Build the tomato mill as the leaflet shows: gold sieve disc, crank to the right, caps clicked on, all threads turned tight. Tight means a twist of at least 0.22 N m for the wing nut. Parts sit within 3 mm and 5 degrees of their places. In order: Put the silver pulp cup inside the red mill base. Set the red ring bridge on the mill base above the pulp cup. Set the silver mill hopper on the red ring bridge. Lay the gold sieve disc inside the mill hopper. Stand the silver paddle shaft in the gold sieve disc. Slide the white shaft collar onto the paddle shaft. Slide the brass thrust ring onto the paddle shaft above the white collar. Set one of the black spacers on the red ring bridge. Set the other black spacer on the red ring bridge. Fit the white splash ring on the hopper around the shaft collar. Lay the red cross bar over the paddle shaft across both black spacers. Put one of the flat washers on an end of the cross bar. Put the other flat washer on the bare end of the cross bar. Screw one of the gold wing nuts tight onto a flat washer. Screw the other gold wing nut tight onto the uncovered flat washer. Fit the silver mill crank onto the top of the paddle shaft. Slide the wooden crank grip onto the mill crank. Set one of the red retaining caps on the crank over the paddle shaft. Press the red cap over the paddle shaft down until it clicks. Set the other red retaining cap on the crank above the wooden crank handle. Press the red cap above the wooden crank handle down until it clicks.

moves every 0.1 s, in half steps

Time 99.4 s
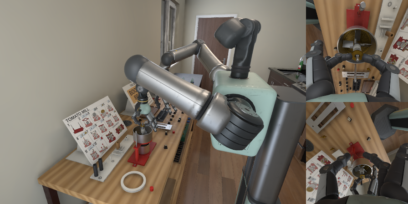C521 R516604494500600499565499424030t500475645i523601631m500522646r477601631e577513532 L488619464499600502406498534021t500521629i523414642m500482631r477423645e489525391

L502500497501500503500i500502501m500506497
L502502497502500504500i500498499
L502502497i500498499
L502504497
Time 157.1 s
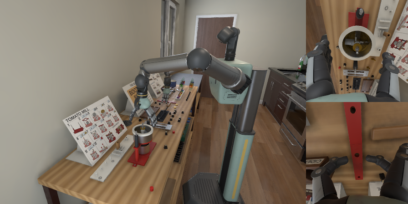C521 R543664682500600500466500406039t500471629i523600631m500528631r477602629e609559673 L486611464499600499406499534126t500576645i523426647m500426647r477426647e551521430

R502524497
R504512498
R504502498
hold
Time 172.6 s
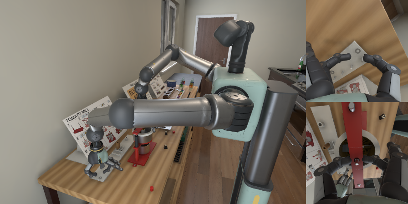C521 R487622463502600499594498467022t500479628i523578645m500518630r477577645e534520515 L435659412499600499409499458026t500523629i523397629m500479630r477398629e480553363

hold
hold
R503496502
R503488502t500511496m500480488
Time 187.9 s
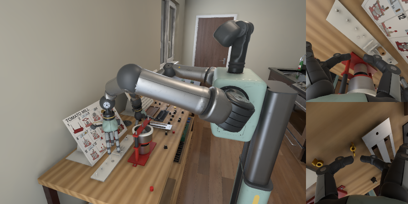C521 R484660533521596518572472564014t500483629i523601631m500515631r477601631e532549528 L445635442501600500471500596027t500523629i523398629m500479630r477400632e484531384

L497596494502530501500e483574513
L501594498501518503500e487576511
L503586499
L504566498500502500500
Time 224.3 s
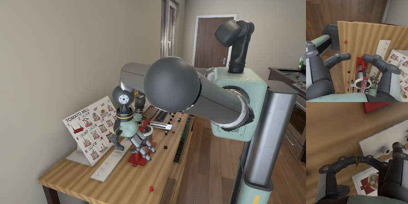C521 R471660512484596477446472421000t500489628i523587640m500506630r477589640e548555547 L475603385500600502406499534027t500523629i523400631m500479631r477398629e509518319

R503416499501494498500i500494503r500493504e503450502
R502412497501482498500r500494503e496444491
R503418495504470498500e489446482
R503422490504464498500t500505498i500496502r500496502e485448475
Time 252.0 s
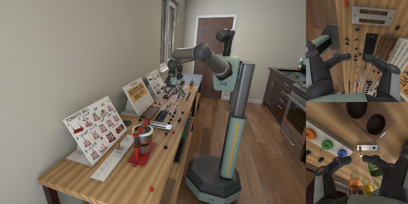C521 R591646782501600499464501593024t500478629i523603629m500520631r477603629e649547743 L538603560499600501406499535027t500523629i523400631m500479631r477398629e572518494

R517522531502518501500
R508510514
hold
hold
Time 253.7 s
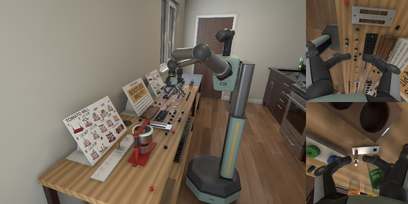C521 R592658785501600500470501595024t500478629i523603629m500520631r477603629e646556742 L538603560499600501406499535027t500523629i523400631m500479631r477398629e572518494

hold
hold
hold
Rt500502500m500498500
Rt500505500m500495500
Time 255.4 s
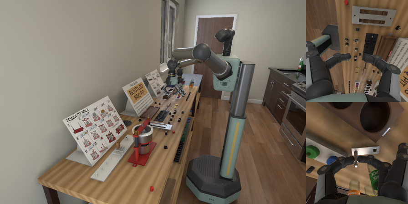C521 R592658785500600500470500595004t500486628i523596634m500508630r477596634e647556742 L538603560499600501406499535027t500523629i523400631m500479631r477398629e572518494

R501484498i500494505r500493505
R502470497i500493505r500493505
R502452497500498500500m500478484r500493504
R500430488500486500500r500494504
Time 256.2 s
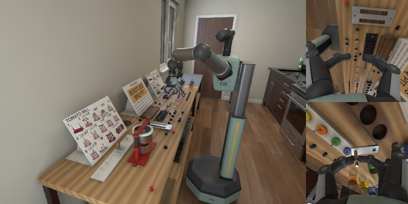C521 R589637773499600500445499583004t500487629i523586641m500509631r477583643e654547744 L538603560499600501406499535027t500523629i523400631m500479631r477398629e572518494

R473472411500462500500
R474474409500464500500i500499501r500499500
R476474410500464500500t500513491i500498501r500501499
R476474410500464500500i500499500r500501499e482472492
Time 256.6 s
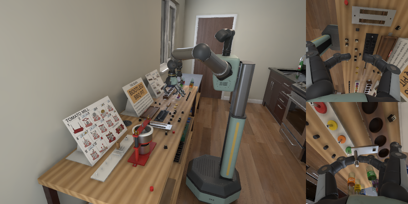C521 R583632753499600501423499564004t500487628i523583643m500509631r477581644e655543743 L538603560500600501406499535027t500523629i523400631m500479631r477398629e572518494

R476474410500464500500i500501499r500498500e478466490
R476472410500462500500i500499500r500497501e474476489
R476474410499462502500e468482488
R475476412499464502500i500497501r500498501e466482487
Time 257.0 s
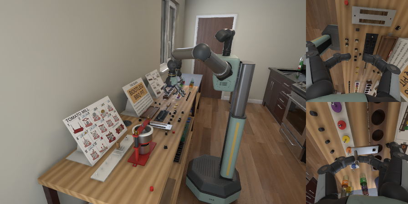C521 R577626734499600501408499540004t500487628i523582644m500509631r477579644e650537741 L538603560499600501406499535027t500523629i523400631m500479631r477398629e572518494

R473474411499464502500i500497501e460470481
R476472410500462500500i500496501e457458475
R476472410500464500500e457464475
R476474410499464502500e455476474
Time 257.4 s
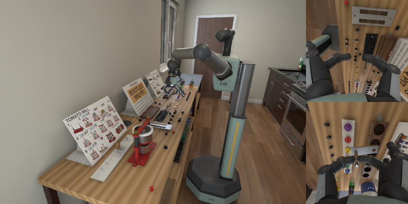C521 R571621714498600501401498513004t500487628i523577645m500509631r477578645e641530737 L538603560499600501406499535027t500523629i523400631m500479631r477398629e572518494

R475474412499462502500e453478473
R477474413499464502500e451478469
R475474412499464502500e449476464
R476474410499462502500e449478461
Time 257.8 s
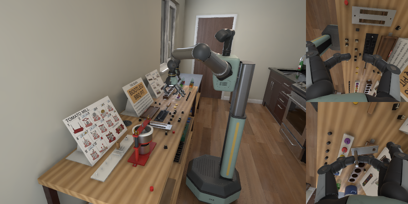C521 R565616694498600500401498484004t500487628i523577645m500509631r477578645e631525730 L538603560500600501406499535027t500523629i523400631m500479631r477398629e572518494

R475474412499462502500e449474457
R477474413499464502500e452460447
R477474413499464502500e453460441
R477474413499464502500e454472443
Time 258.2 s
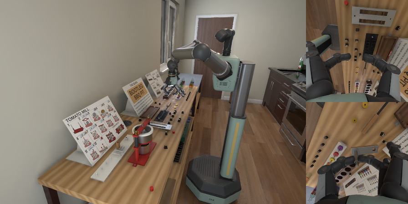C521 R559611675497600499410497457004t500487628i523577645m500509631r477578645e621517719 L538603560500600502406499535027t500523629i523400631m500479631r477398629e572518494

R477474413499464502500e452482442
R477474413499462502500e456482440
R477474413499462502500e458482437
R476474414499464502500e459484435
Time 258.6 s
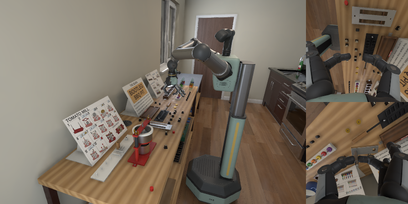C521 R553606655497600498426496433004t500487628i523577645m500509631r477578645e612512706 L538603560499600502406499535027t500523629i523400631m500479631r477398629e572518494

R477474413499464502500e461486431
R477474413497464501500e466486427
R477474413497464501500
R477474413499462502500
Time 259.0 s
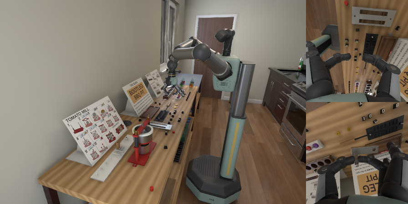C521 R548601635498600496447496415004t500487628i523577645m500509631r477578645e604508690 L538603560500600502406499535027t500523629i523400631m500479631r477398629e572518494

R478474418499464502500
R482478432499470502500
R489484452499478502500
R496490475
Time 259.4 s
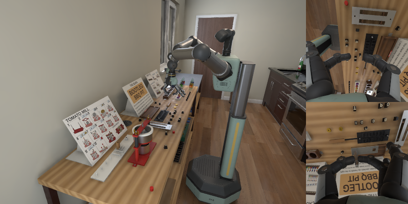C521 R543597621498600496466495406004t500487628i523577645m500509631r477578645e600507676 L538603560499600502406499535027t500523629i523400631m500479631r477398629e572518495

R501496494500498500500
hold
Rt500513492m500477482
R503496502497500501500
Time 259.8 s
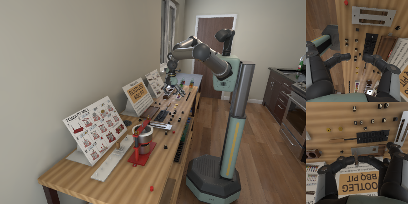C521 R543597621498600496466495406004t500487629i523577645m500509631r477578645e600507675 L538603560500600502406499535027t500523629i523400631m500479631r477398629e572518495

hold
R503498502500500500500 B500502500
B500506500
B500511500
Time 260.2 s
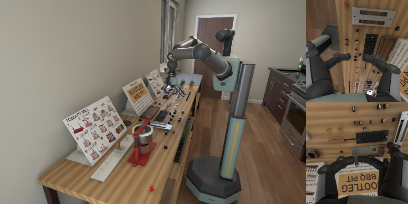C521 R543597620498600495466495406004t500487629i523577645m500508631r477578645e600507674 L538603559499600501406499535027t500523629i523400631m500479631r477398629e572518493

B500517500
B500523500
B500529500
B500534500
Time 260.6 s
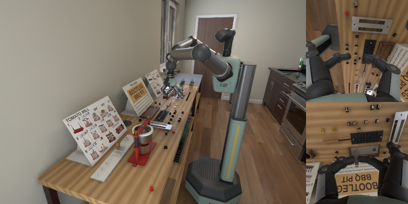C521 R539597610498600495466495406004t500487629i523577645m500509631r477578645e596507665 L534603548499600501406499535027t500523629i523400631m500479631r477398629e569518484

B500539500
B500544500
B500548500
B500552500
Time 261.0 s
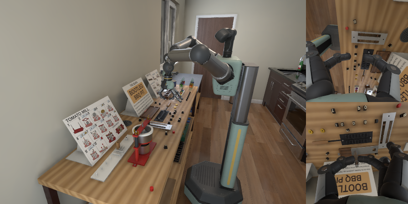C521 R532597591498600495466495406004t500487629i523577645m500509631r477578645e590507647 L527603529499600502406499535027t500523629i523400631m500479631r477398629e562518467

B500555500
B500558500
B500560500
B500561500
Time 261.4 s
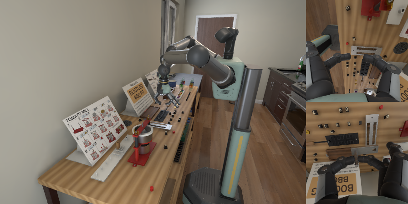C521 R523597566498600495466495406004t500487629i523577645m500509631r477578645e581507623 L518603505500600502406499535027t500523629i523400631m500479631r477398629e553518443

B500563500
B500564500
B500563500
B500562501
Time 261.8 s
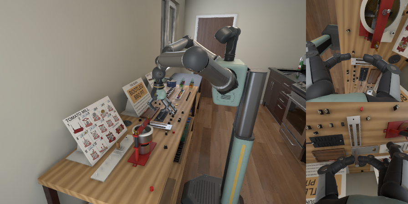C521 R514597540499600495466495406004t500487629i523577645m500509631r477578645e572507597 L509603478500600502406499535027t500523629i523400631m500479631r477398629e544518416

B500562501
B500561500
B500559500
B500555500
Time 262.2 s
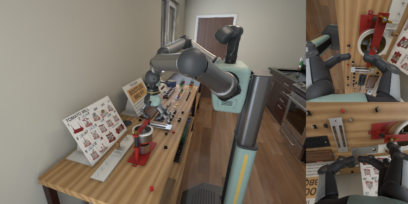C521 R505597515499600495466495406004t500487629i523577645m500509631r477578645e562507572 L500603453500600502406499534027t500523629i523400631m500479631r477398629e535518391

B500553500
B500549500
B500545500
B500540500
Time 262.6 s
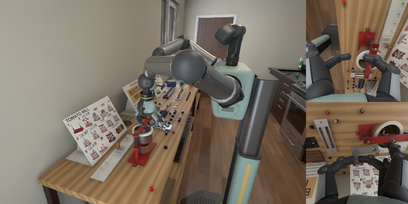C521 R497597495499600495466495406004t500487629i523577645m500509631r477578645e555507551 L492603433500600502406499534027t500523629i523400631m500479631r477398629e527518370

B500536500
B500531500
B501525500
B501519500
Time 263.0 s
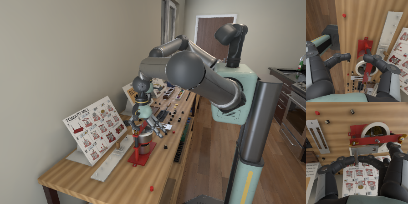C521 R493597483499600496466495406004t500487629i523577645m500509631r477578645e550507538 L488603422500600502406499534027t500523629i523400631m500479631r477398629e522518357

Rt500513493m500477481 B500513500
B499507500
hold
hold
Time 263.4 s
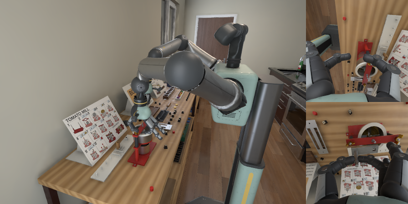C521 R492597480498600495466495406004t500487629i523577645m500508631r477578645e549507535 L487603419500600502406499534027t500523629i523400631m500479631r477398629e521518354

hold
hold
hold
hold
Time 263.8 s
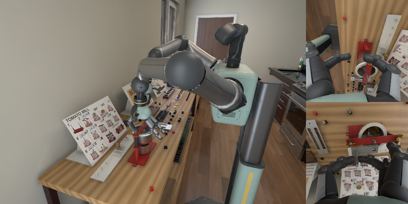C521 R492597480499600495466495406004t500487629i523577645m500508631r477578645e549507534 L487603419500600502406499534027t500523629i523400631m500479631r477398629e521518354

hold
hold
hold
hold
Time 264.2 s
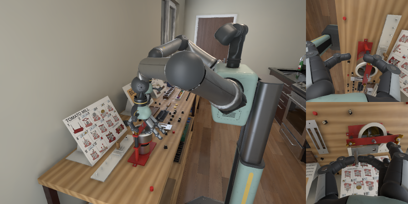C521 R492597480498600495466495406004t500487629i523577645m500508631r477578645e549507534 L487603419499600502406499534027t500523629i523400631m500479631r477398629e521518354

R509514505 L483500522500504500500t500503500m500497500
R514528508497502501500 L462504545500510500500t500505500m500494500
R510532510 L446508566499514502500t500505500
R504526509 L433508579499516502500
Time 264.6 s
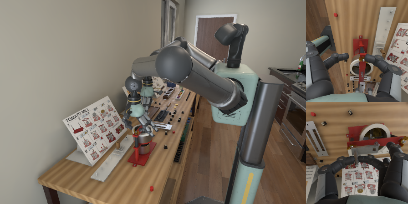C521 R494603482498600494465494406004t500487629i523577645m500508631r477578645e548510538 L478605430500600501409499542036t500527629i523400631m500474631r477398629e515516364

R502514504 L431506583499516502500e455484598
R505502499 L433506579502516501500e461490600
L433506577502518501500
L432506578501518503500
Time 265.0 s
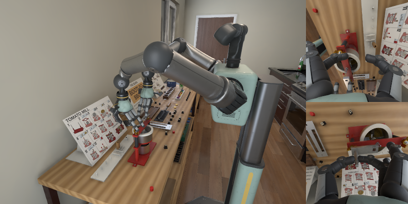C521 R494604481498600494465494406004t500487629i523577645m500508631r477578645e547511538 L462607447500600501416500554038t500528629i523400631m500473631r477398629e506514386

L432506581501516503500
L431510583499516502500
L435522580501518503500
L442536577501518503500e481554609
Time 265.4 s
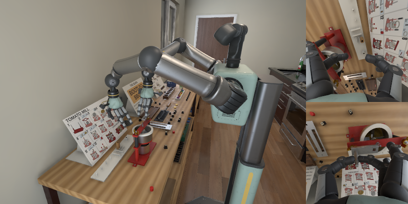C521 R494604482498600494465494406004t500487629i523577645m500508631r477578645e547511538 L447611465500600501423499564038t500528629i523400631m500473631r477398629e501518410

L460560558501516503500e480568586
L479584541501516503500e479582557
L496598519501518503500
L512604503501516503500
